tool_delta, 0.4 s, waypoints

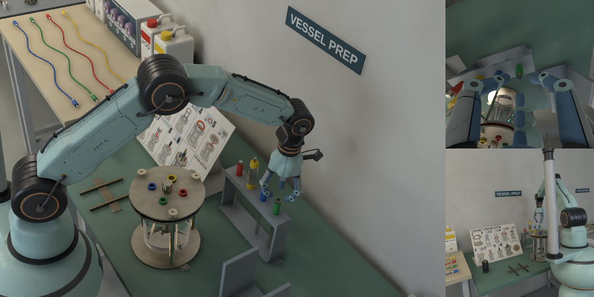R 239 1004 1017, 0 100 0, -23 0 -97, 39, tips 0 -27 146, 24 14 147, -23 14 147. Base. Camera 2036, 5 65 76, 100 -8 0

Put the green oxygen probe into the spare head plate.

R500498552500500500499t500500500i500499500m500501500 B500500500
